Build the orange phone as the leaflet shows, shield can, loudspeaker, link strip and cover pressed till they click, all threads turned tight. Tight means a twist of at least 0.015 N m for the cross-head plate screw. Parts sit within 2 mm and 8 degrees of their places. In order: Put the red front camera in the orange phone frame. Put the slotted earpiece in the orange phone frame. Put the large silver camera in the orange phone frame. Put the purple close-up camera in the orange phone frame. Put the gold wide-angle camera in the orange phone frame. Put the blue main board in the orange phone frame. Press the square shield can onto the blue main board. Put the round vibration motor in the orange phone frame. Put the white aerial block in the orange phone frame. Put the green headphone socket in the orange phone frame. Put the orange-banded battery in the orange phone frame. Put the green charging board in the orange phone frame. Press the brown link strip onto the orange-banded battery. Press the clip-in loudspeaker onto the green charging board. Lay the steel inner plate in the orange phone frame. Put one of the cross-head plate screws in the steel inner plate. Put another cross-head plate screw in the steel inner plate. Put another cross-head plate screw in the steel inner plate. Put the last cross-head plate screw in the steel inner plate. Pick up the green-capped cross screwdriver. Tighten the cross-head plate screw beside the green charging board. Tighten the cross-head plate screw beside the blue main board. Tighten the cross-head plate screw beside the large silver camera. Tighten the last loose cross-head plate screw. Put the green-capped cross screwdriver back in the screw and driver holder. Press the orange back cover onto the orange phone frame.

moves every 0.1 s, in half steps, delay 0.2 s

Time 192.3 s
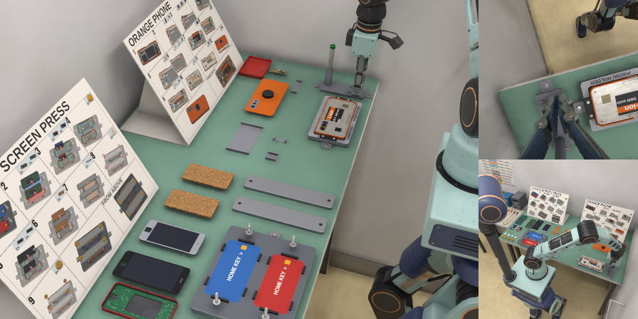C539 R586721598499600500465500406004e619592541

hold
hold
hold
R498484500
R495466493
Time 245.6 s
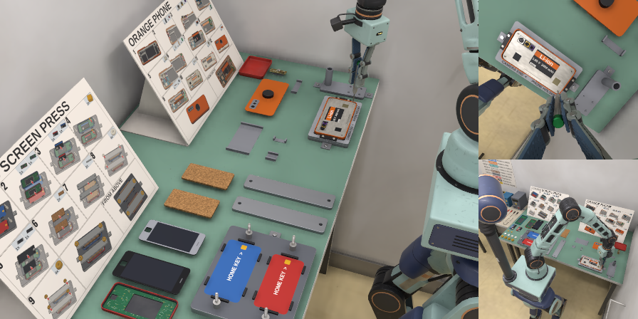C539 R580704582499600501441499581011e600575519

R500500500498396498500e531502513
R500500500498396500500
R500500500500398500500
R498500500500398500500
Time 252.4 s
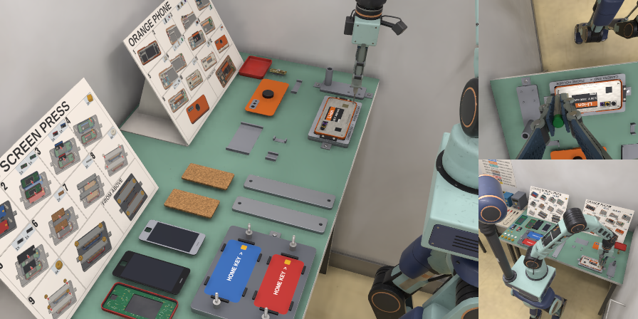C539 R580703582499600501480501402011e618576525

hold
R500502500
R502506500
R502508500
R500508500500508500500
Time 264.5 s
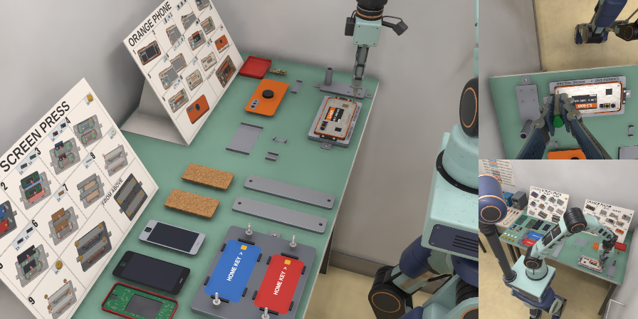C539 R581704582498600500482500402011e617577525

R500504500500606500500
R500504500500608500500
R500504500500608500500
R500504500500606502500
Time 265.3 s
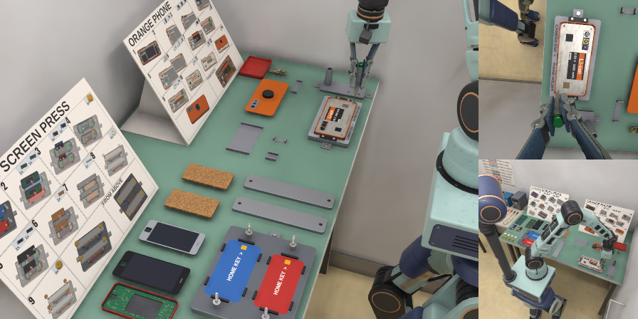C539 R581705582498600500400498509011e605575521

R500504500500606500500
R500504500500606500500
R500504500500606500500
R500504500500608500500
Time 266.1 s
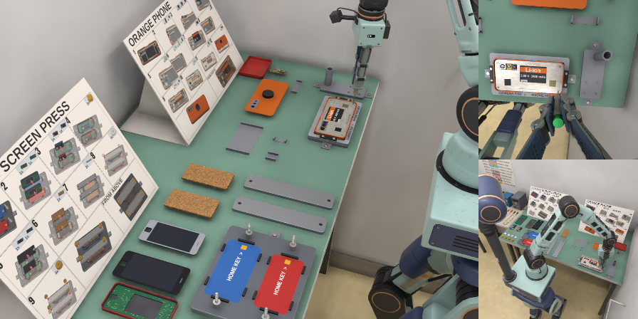C539 R581705581498600500510501600011e592576517

R500502500502502500500
hold
hold
R502496502
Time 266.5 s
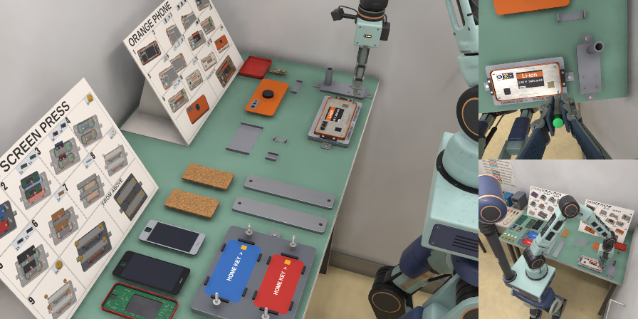C539 R581705581498600500520500598011e592576517

R502490502500494500500
R502490500500456500500
R500496500500416500500
R498500502500398498500
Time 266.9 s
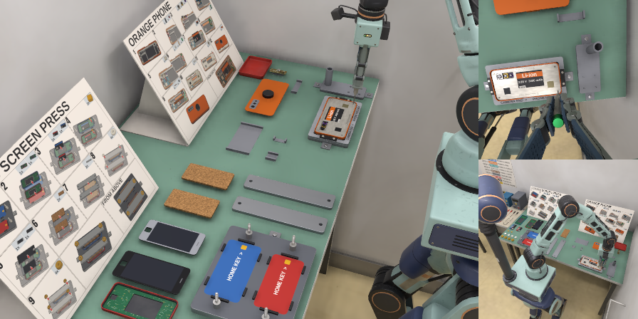C539 R581704582498600500518500598011e592575516

R498500502502398500500
R498500500502398500500
R500498500500396500500
R500500500500396500500
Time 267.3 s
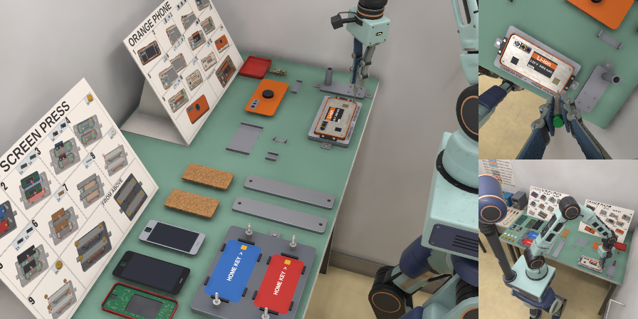C539 R581704582498600500450499586011e597575518

R500500500500396500500e533500511
R500500500500394500500
R498498500500396500500
R498500500500398500500
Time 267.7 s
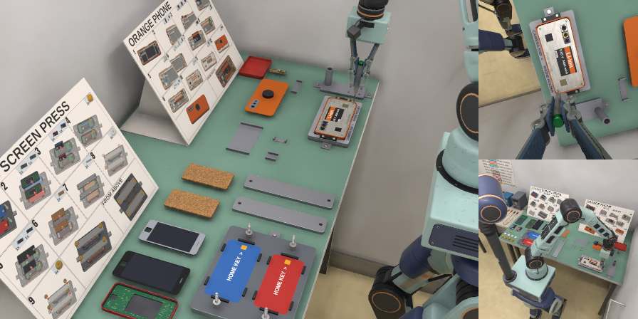C539 R581704582498600500403498525011e603574520

R500500500500396500500
R500500500502394500500
R498500500502398500500e531504511
R498500500500394500500
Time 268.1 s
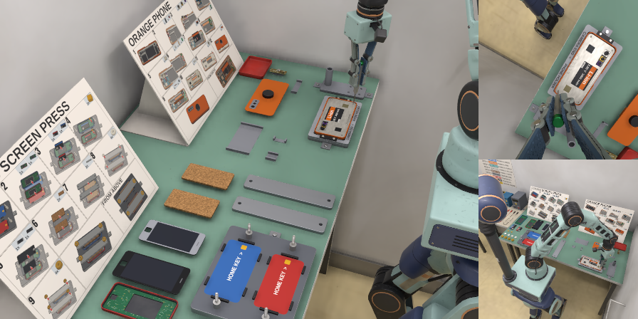C539 R581704582498600500415498447011e609575522

R500500500500404500500
R500506500500438500500
R500512498500486500500
R500510500500542500500
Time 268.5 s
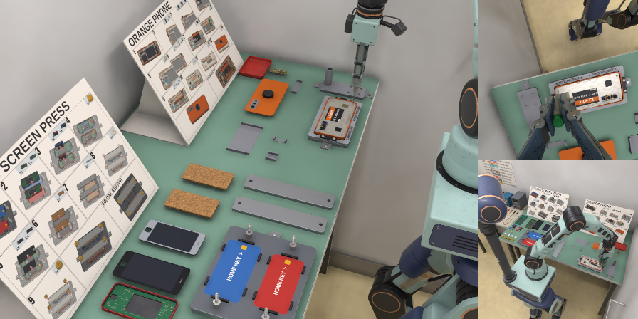C539 R580703582498600500476500403011e616576524

R500504500500584500500
R500502500500602500500
R500502500500604500500
R502502500500606500500
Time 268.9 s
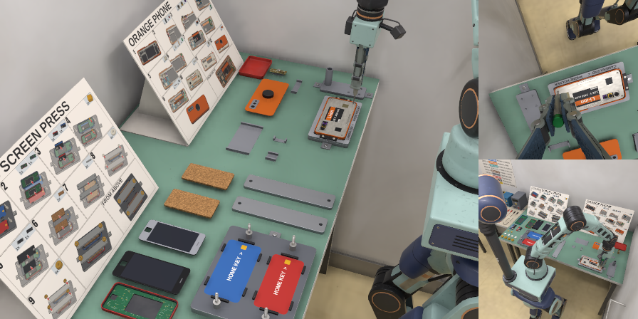C539 R581705582498600500453499412011e613576524

R502502500498604500500
R502502500498604500500e474500494
R500502500498606498500
R500502500500604498500
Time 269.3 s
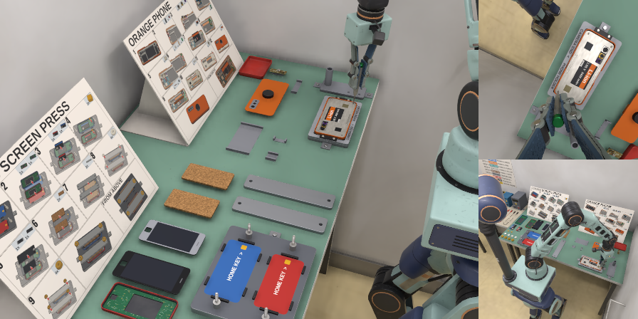C539 R581705582497600500404498471011e607575522

R502502500500604500500
R502502500500604500500
R502502500500604500500
R500502500500604500500e475502492
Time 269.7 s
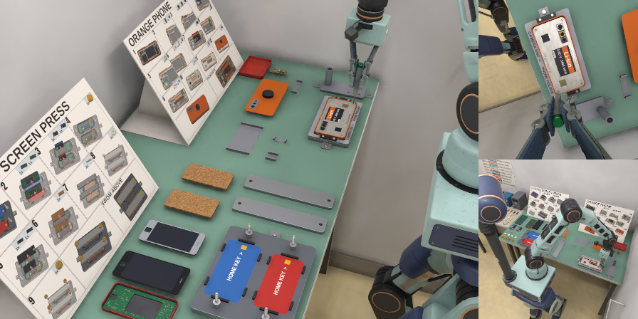C539 R581705582498600500413498549011e600575520

R500502500500606500500
R500502500498604500500
R500502500500598500500
R500496500500560498500
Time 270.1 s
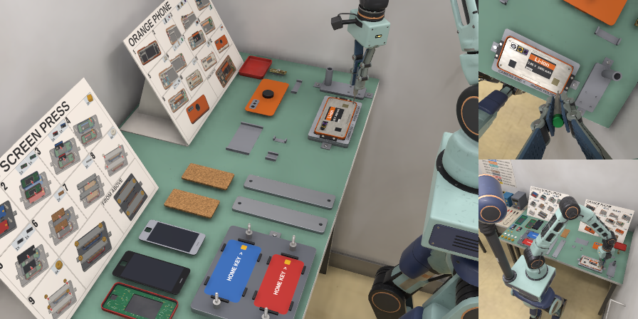C539 R581705582498600500474499597011e595575518

R500490500500512498500
R500492500500458500500
R500496500500416500500
R500500502500398500500
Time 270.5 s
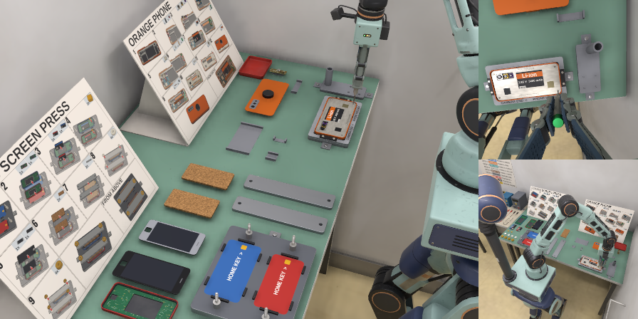C539 R581705582498600500520500598011e590576516

R500500502502394500500e535496511
R500500500502394500500
R500498500500396500500
R498498500500394500500
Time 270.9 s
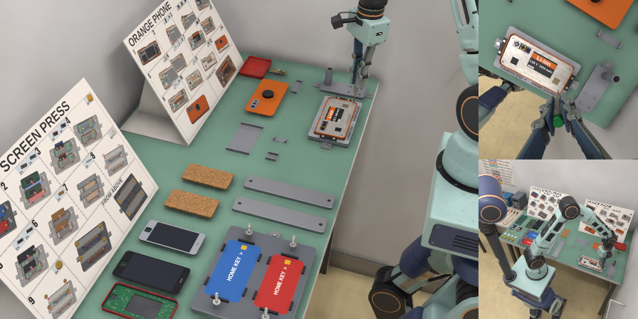C539 R581704582498600500450499587011e596575518

R498500502500394500500
R500500500500396500500
R500500500500396500500
R500500500500394500500e533502511
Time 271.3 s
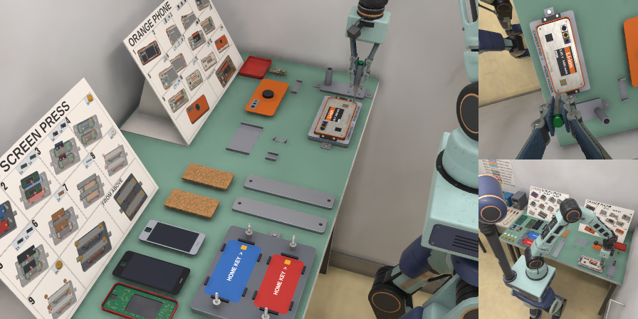C539 R581704582498600500403498525011e602574520

R498500500500396500500
R498500500502398500500
R498500500502396500500
R500498500500396500500
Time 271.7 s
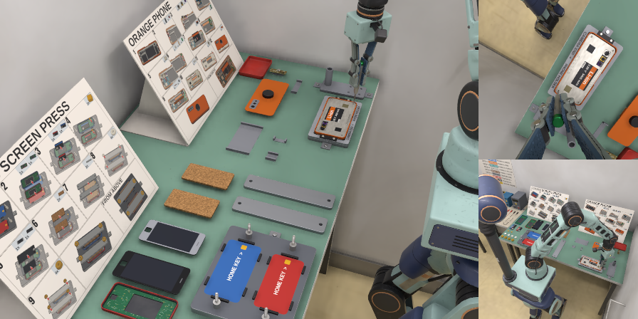C539 R581704582498600500410498456011e609575522

R500500500500404500500
R500506498500440500500
R500512498500488500500
R500510500500542500500
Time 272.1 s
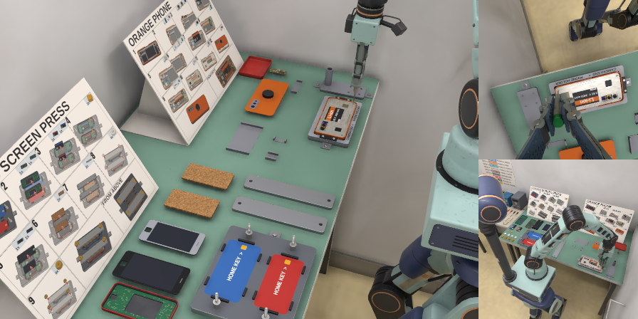C539 R581703582498600500476500403011e615576524

R500504500500584500500e480498496
R500504500500600500500
R500504502500608500500
R500504502500608500500
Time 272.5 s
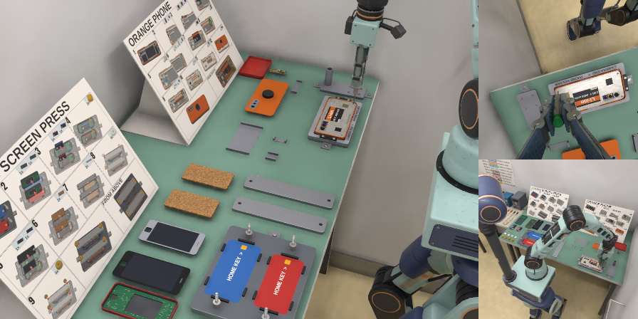C539 R581705582498600500454499411011e613576524

R500504500500608500500
R500504500500606500500
R500504500500606500500
R502504500500606500500
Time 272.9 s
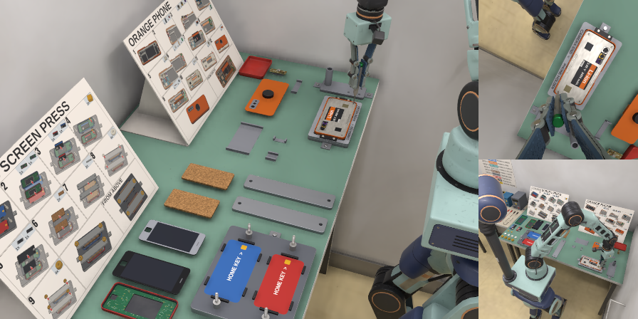C539 R581705582498600500408498462011e606575522

R502504500500608500500
R502504500500608500500
R500504500500606500500e474504494
R500504500500608500500
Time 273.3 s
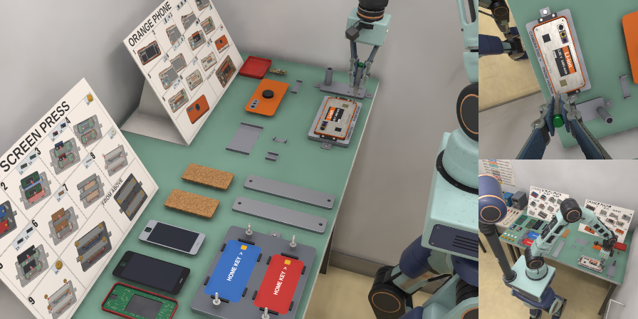C539 R581705582498600500412498548011e600575520

R502504500500606500500
R500504500500606500500
R500504500500600500500
R500504500500562500500
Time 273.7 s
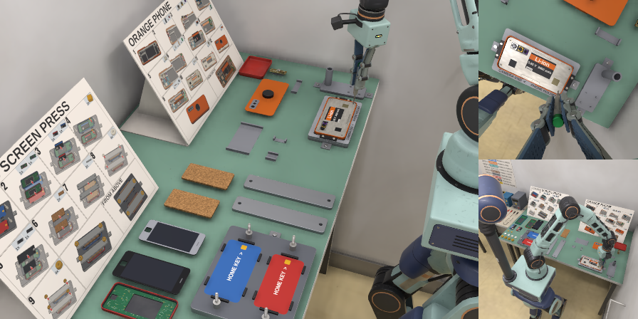C539 R581705582498600500473499596011e594575518

R500504502500522498500
hold
R502504500500502500500
R502504500
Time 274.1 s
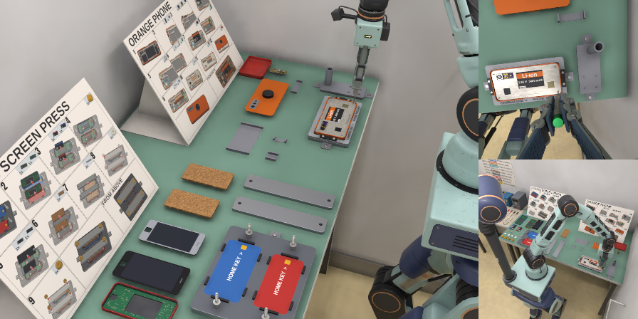C539 R581705581498600500520500598011e590576516

hold
hold
R500498500
R500492500500492500500
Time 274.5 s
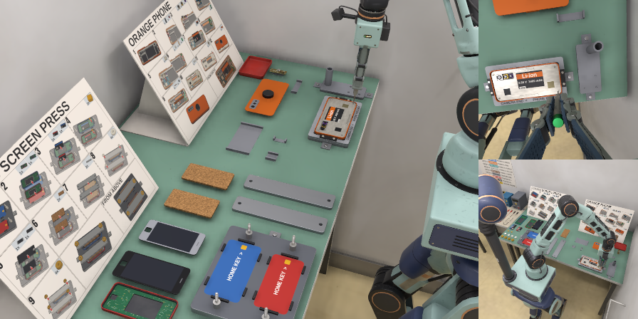C539 R581705581498600500521500598011e590576516

R500492502500456500500
R500496502500418498500
R500498502502398498500
R500498500502396500500
